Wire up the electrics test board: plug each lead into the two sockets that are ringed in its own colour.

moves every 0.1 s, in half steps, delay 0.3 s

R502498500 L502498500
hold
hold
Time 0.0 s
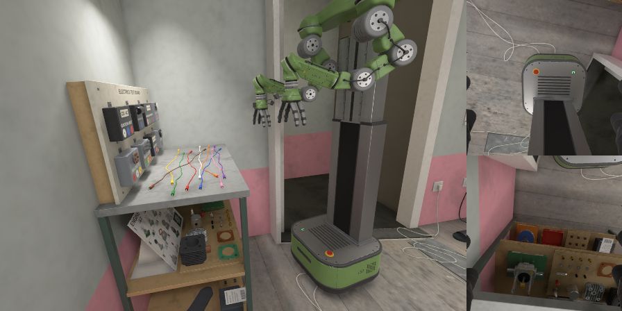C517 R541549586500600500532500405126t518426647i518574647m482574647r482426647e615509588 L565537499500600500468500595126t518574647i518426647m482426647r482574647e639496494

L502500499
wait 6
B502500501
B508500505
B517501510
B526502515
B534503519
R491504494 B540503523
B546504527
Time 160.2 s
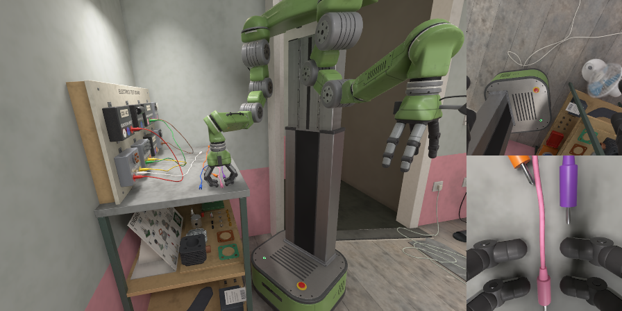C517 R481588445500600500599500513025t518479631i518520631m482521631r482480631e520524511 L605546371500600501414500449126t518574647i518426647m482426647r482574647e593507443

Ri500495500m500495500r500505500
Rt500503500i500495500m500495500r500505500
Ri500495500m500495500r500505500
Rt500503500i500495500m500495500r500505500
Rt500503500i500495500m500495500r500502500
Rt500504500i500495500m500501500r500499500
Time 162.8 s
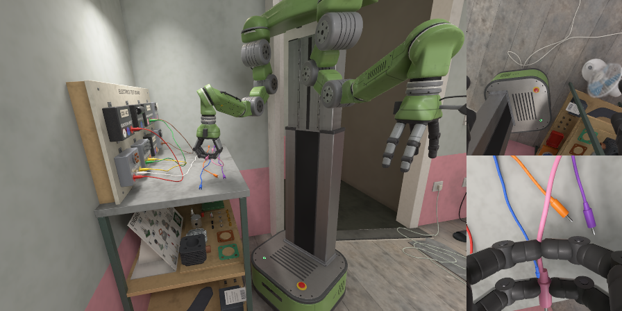C517 R465561464488599502596512474000t518493630i518504630m482510629r482489629e522516519 L605546371500600501414500449126t518574647i518426647m482426647r482574647e593507443

R419470589502544515500
R419470589502546515500
R419470589502546515500
R421470591502544517500
R423470592502544517500
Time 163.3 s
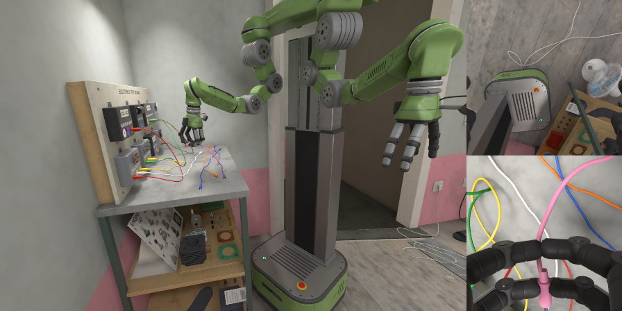C517 R441552490478597512572524435000t518493630i518504630m482510629r482489629e517514521 L605546371500600501414500449126t518574647i518426647m482426647r482574647e593507443

R423470590502546515500
R424464586502546515500
R430458579502542515500
R438454567501534513500
R447454553501524511500
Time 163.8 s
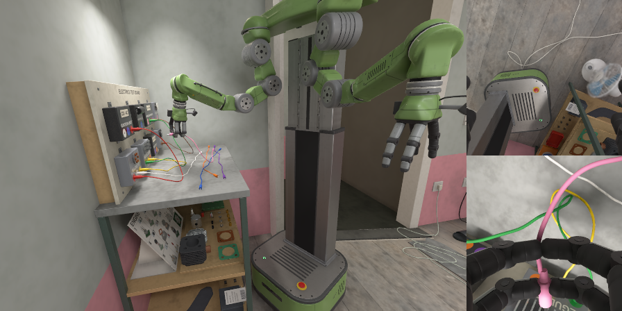C517 R421544512473594522539531413000t518493630i518504630m482510629r482489629e506511521 L605546371500600501414500449126t518574647i518426647m482426647r482574647e593507443

R454464536500512506500
R460478519501504502500
R475490508
Rt501518486
hold
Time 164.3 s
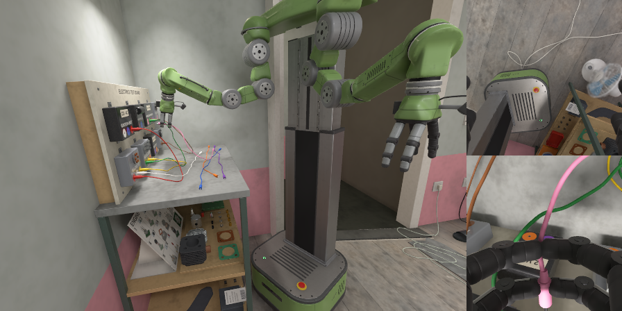C517 R405533526472591529515534407000t518493630i518504630m482510629r482489629e493505521 L605546371500600500414500449126t518574647i518426647m482426647r482574647e593507443

R504498501500500502500r500526481
hold
hold
Ri500473477
R500498500m500474481
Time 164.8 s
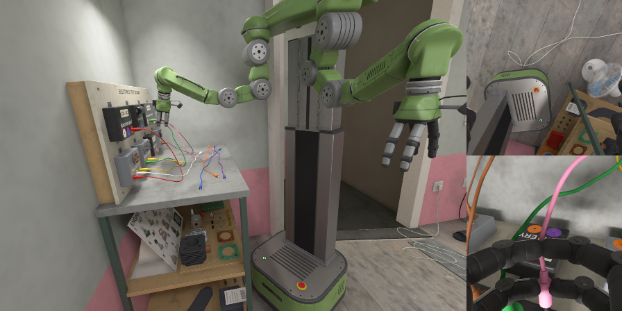C517 R404533527471591529515535407000t518493630i518504630m482510629r482490629e492505521 L605546371500600500414500449126t518574647i518426647m482426647r482574647e593507443

R490496498500502502500
R479494495500506502500
R479496495
R486496498
R492496500
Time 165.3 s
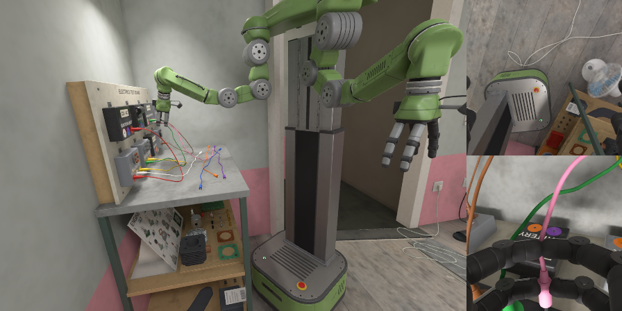C517 R401533526471591530512534407000t518493630i518504630m482510629r482490629e490504521 L605546371500600500414500449126t518574647i518426647m482426647r482574647e593507443

R494496500
R496498499
R496498499
R494498499
R492496498
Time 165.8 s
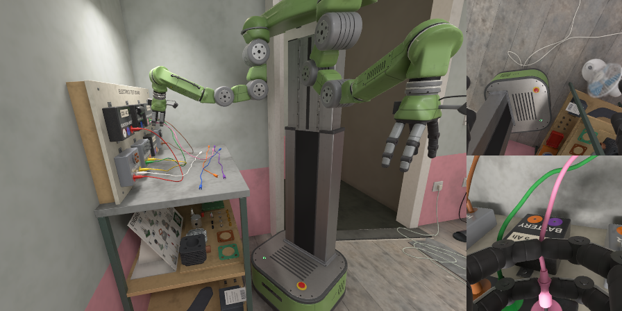C517 R398532525471591530512534407000t518493630i518504630m482510629r482490629e487502520 L604546371500600500414500449126t518574647i518426647m482426647r482574647e593507443

R490492498
R487490495
R485488494
R484486492
R482486491
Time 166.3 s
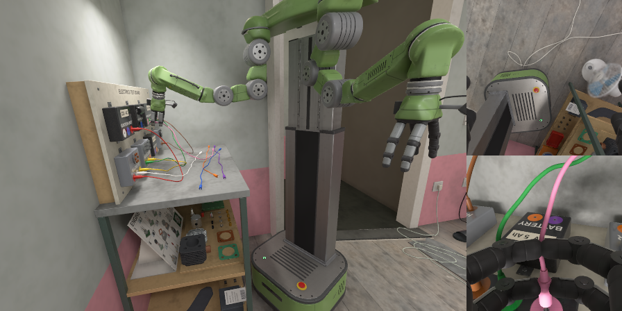C517 R397531525471591530512535407000t518493630i518504630m482511629r482490629e485502520 L605546371500600500414500449126t518574647i518426647m482426647r482574647e593507443

R479488493
R481490493t500519486
R481488493r500526480
R479490493m500473479
hold
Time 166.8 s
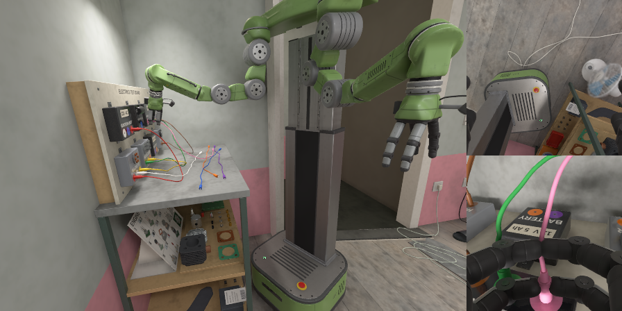C517 R395530524472591531512535407000t518493630i518504630m482511630r482490630e483500519 L605546372500600500414500449126t518574647i518426647m482426647r482574647e593507443

hold
hold
hold
hold
hold
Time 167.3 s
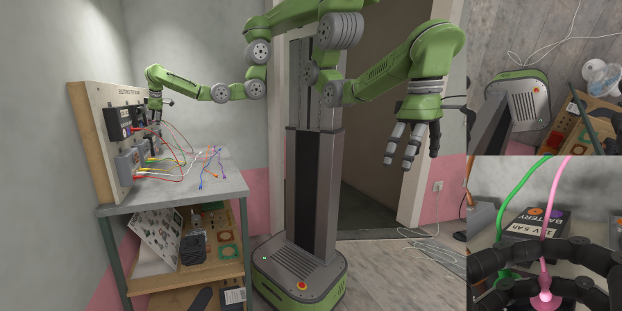C517 R395530524472591531512535407000t518493630i518505630m482511630r482490630e482499519 L605546372499600500414500449126t518574647i518426647m482426647r482574647e593507443

R490494498
R500498500t501513490i500480484m500479485r500520486
R502498500t501499497i500498495m500494495r500505495
Rt500488500i500514500m500507500r500492500
Rt500487501i500516501m500510501r500490501
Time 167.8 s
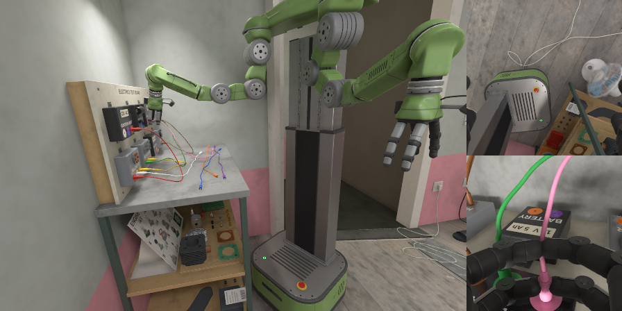C517 R395530524471591530512535407000t518493630i518504630m482511630r482490630e483500519 L605546372500600500414500449126t518574647i518426647m482426647r482574647e593507443

R502496500t500487502i500516502m500511502r500489502
R516488502t500496501i500507501m500506501r500494501
R532478502500502500500i500502500m500502500r500499500
R551478511498510501500
R566486523494520500500i500499500m500499500
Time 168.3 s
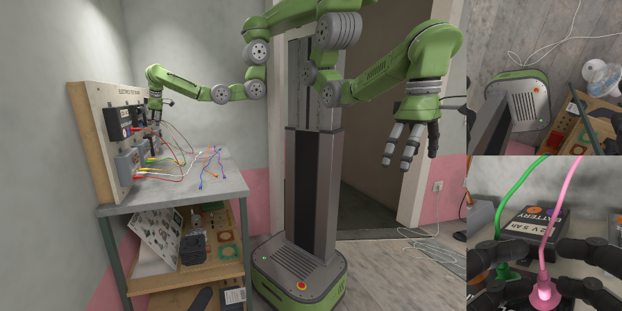C517 R396529524471591530512535407028t518478631i518521631m482521631r482479631e485500519 L604546371500600501414500449126t518574647i518426647m482426647r482574647e593507443

R574494533491534502500
R574502540489544501500
R578506543487552501500
R582508544485556500500
R583510546485556502500
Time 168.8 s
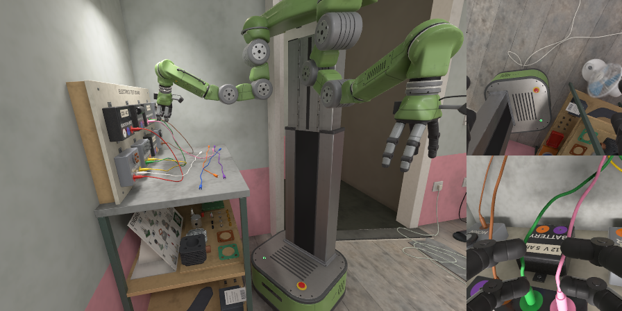C517 R411526529475592530493530405026t518479631i518521631m482521631r482479630e497501523 L605546371500600501414500449126t518574647i518426647m482426647r482574647e593507443

R581516547485556502500
R574538548485558500500
R564560549485558500500
R549572550487556501500
R541578550487556503500
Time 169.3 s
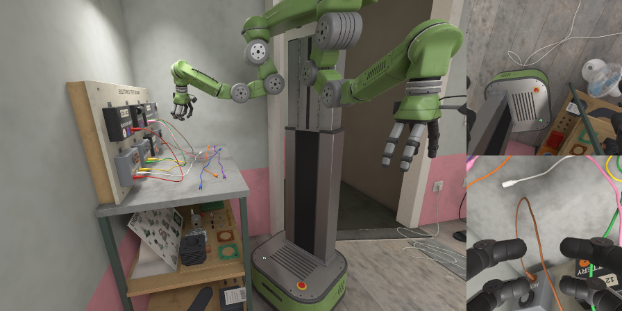C517 R432530541487595527446516417025t518479631i518520631m482520631r482479630e512502528 L605546371500600501414500449126t518574647i518426647m482426647r482574647e593507443

R539580549487556503500
R543578550487554503500
R549576550487554503500
R558576548487554503500
R568572548487554503500
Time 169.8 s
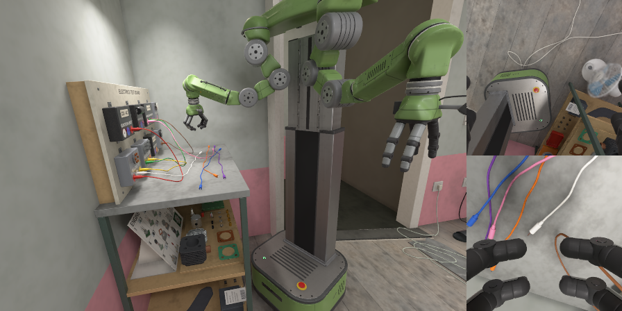C517 R446552555498599517409505459025t518479631i518520631m482520631r482479630e521508530 L604546371500600501414500449126t518574647i518426647m482426647r482574647e593507443

R572566549487554503500
R567554552489550503500
R559544552491542504500
R546534547493530502500
R531526539496518499500
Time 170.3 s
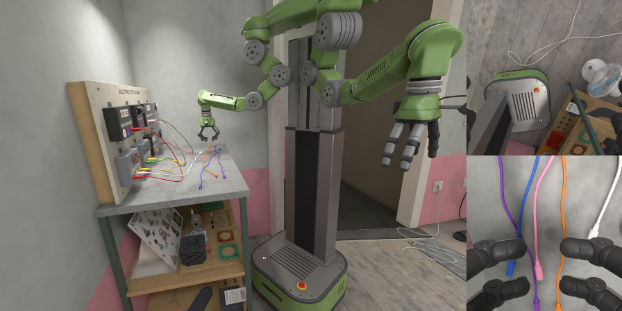C517 R462570567501600505400501504025t518479631i518520631m482520631r482479630e530513528 L605546371500600500414500449126t518574647i518426647m482426647r482574647e593507443

R517514523498508500500
R506504508
hold
hold
hold
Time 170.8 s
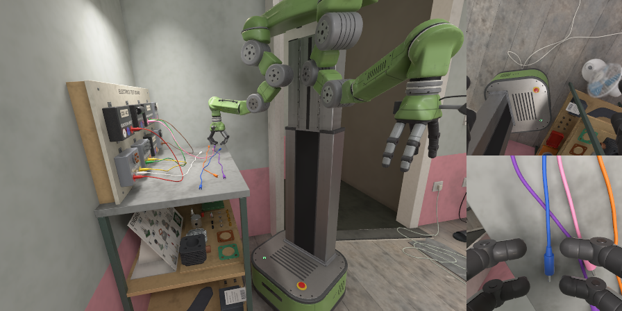C517 R471577577500600499403500524025t518479631i518520631m482520631r482479630e531514528 L605546372500600500414500449126t518574647i518426647m482426647r482574647e593507443

hold
hold
R500498500
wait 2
R500500500
hold
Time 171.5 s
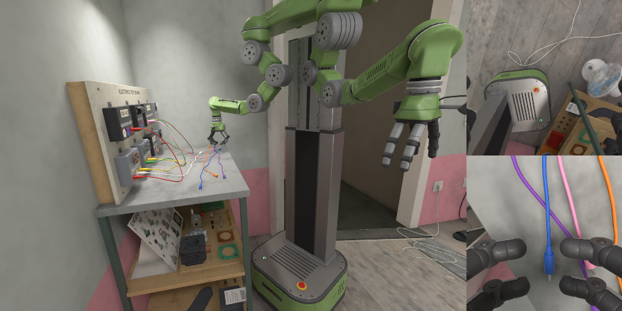C517 R471577576500600500403500524025t518479631i518520631m482520631r482479630e531514528 L605546371500600500414500449126t518574647i518426647m482426647r482574647e593507443

R500510500
R500528502
R497538503502500499500
R498538501
R500534500500500500500
R502524500
R502514500
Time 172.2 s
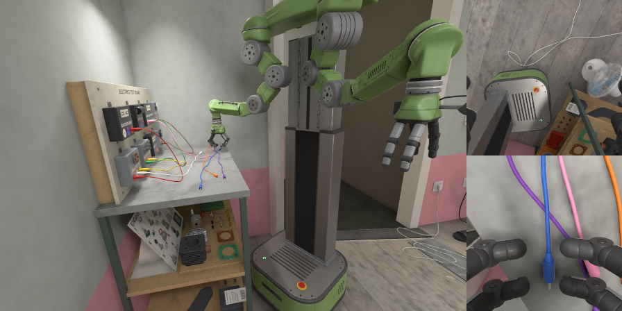C517 R471584577501600501403500524025t518479631i518520631m482520631r482479630e530517528 L605546371500600500414500449126t518574647i518426647m482426647r482574647e593507443

R504506499
R506504500
R509504498
R511504497
R513506497
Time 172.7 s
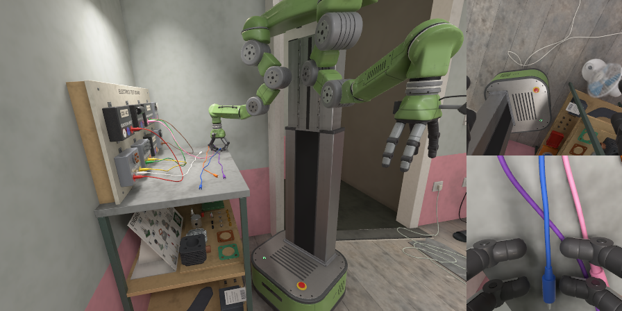C517 R471588577500600500403500524026t518479631i518521630m482520631r482479630e531518528 L605546371500600500414500449126t518574647i518426647m482426647r482574647e593507443

R513506497
hold
hold
hold
Ri500498501
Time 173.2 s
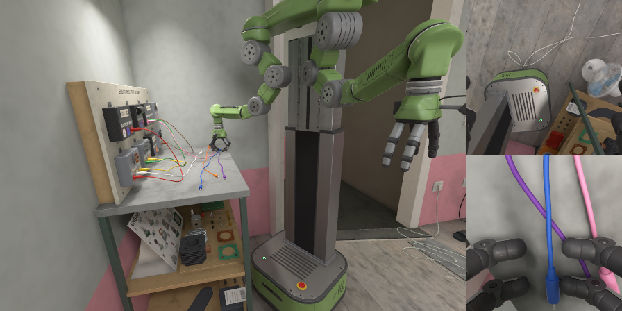C517 R473588576500600500403500524027t518479631i518522630m482520631r482479630e532518527 L605546371500600501414500449126t518574647i518426647m482426647r482574647e593507443

R504506501t500505500i500500501m500495500r500505500
R504510499
R504510499t500504500m500495500r500505500
Rt500503499i500501501m500495499r500505500
Rt500503500m500495500r500505500
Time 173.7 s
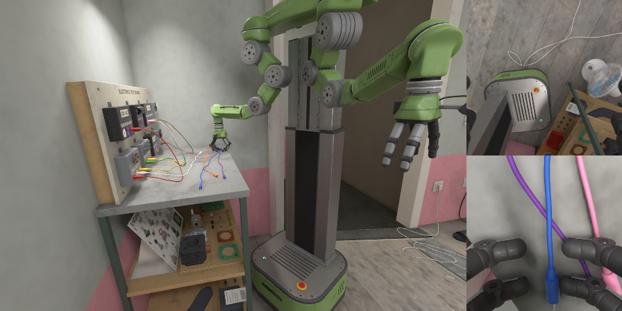C517 R473588576500600500403499524023t518483631i518522629m482517631r482483630e532518527 L605546371500600501414500449126t518574647i518426647m482426647r482574647e593507443

Rt500503500i500501502m500495500r500505500
Rt500503500i500502502m500500501r500502500
Rt500503500m500501500r500499500
Rt500503500
Rt500503500
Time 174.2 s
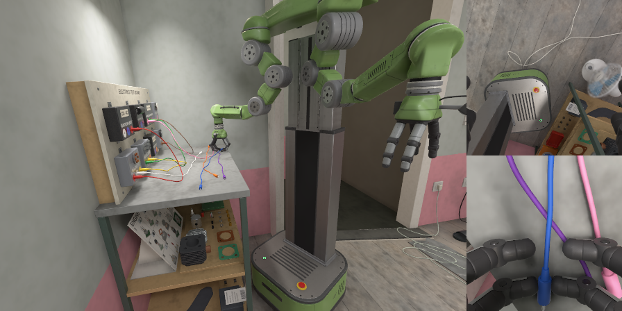C517 R473588576499600500403499524019t518487631i518522629m482512631r482487631e532518527 L605546371500600501414500449126t518574647i518426647m482426647r482574647e593507443

Rt500503500i500502502
Rt500503500
Rt500503500
Rt500503500
Rt500503500
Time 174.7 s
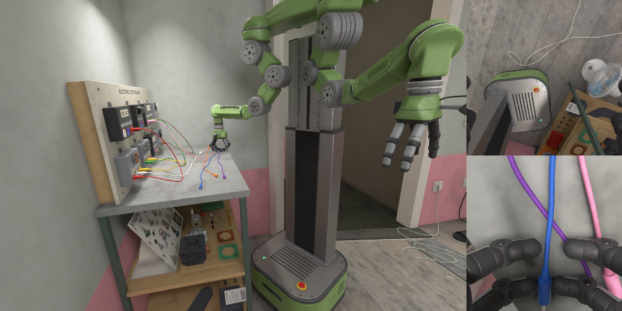C517 R473588576500600500403499524015t518492631i518523628m482513631r482487631e532518527 L605546371500600501414500449126t518574647i518426647m482426647r482574647e593507443

R502508500t500503500
Rt500503500
Rt500503500
Rt500503500
Rt500502498i500496501m500493497r500507497
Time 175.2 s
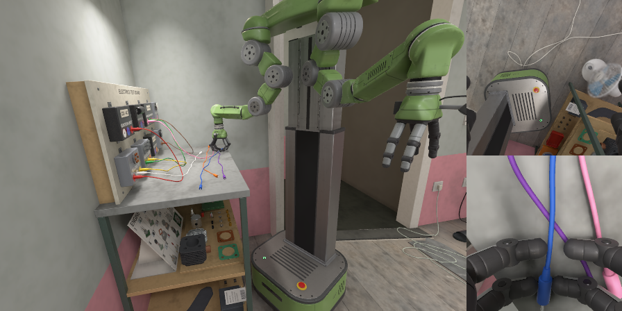C517 R473588576500600500403499524011t518496631i518523628m482513631r482486631e532518527 L605546371500600501414500449126t518574647i518426647m482426647r482574647e593507443

Rt500508492i500484494m500482489r500518489
Rt500514487i500475487m500473480r500526481
Rt500514488i500476487m500472479r500527480
Rt500513490
R504500499i500479489
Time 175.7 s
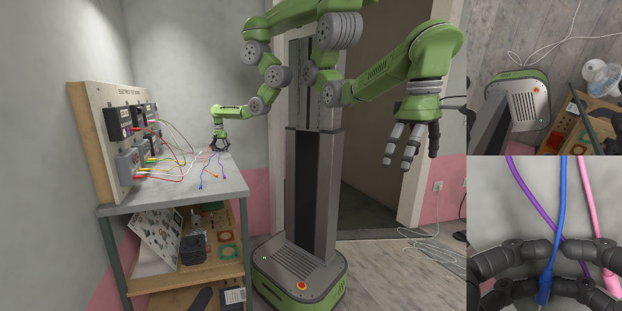C517 R473589576500600500403500524000t518502627i518516626m482511629r482489629e532518527 L605546371500600501414500449126t518574647i518426647m482426647r482574647e593507443

R504496499
R502488500i500479488r500527481
R500474502t500513489m500472480
R500462500i500479487
R500456500
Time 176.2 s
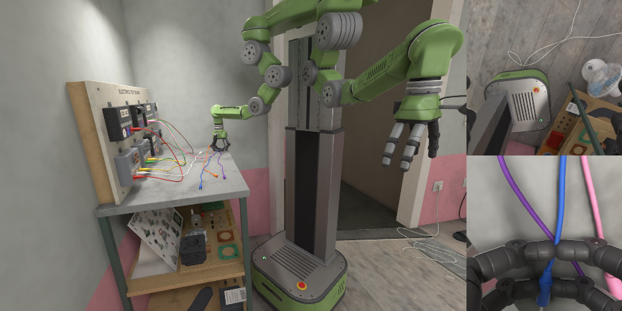C517 R474588576500600500403500524000t518502627i518515627m482511629r482490629e532518527 L605546371500600500414500449126t518574647i518426647m482426647r482574647e593507443

R500462500
R500482500
R500496502
hold
Rr500527480
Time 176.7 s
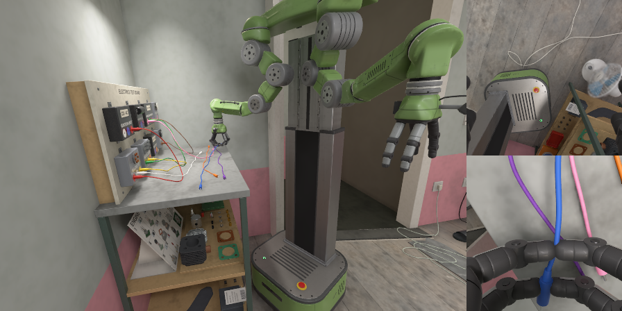C517 R474579576500600501403500524000t518502627i518515627m482511629r482490629e533515527 L605546371500600500414500449126t518574647i518426647m482426647r482574647e593507443

hold
R488490499502494500500
R463476499504484499500
R438460499505472497500
R418448498507464498500
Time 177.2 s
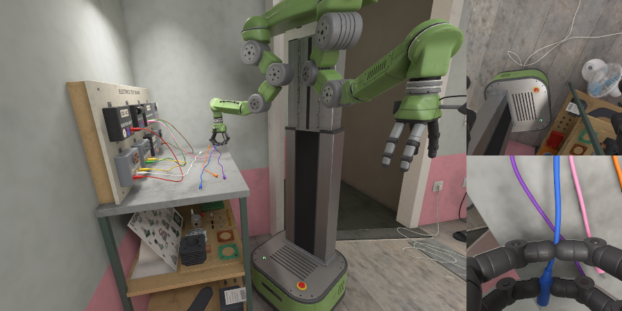C517 R471577576500600502402500521000t518502627i518515627m482511629r482490629e532514527 L605546371500600500414500449126t518574647i518426647m482426647r482574647e593507443

R411442485509458498500
R414440464509454498500
R427440440509454498500
R440444421509456498500
R449450409509456498500
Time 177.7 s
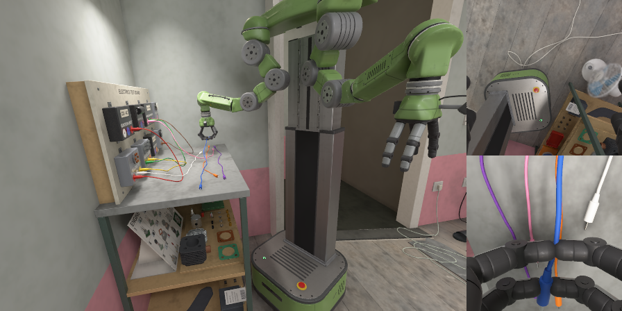C517 R450563570501600510401503484000t518502627i518515627m482511629r482490629e520511533 L604545372500600500414500449126t518574647i518426647m482426647r482574647e593507443

R452452403509456498500
R464456400509456498500
R482468392507456498500
R498476386507456498500
R507480384507456498500
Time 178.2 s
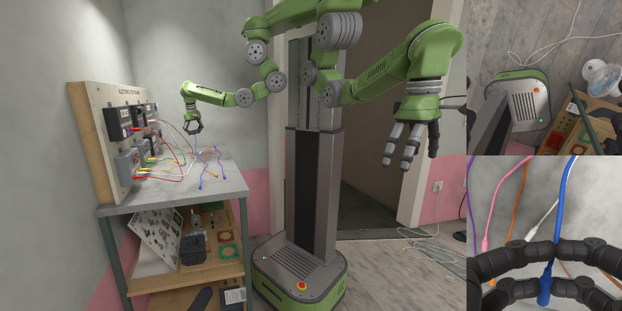C517 R437551547498598518414508449000t518502627i518515627m482511629r482490629e514506530 L605546371500600501414500449126t518574647i518426647m482426647r482574647e593507443

R509478385507456496500
R505476384507456496500
R498470388507456498500
R490460392507454498500
R484452395509456496500
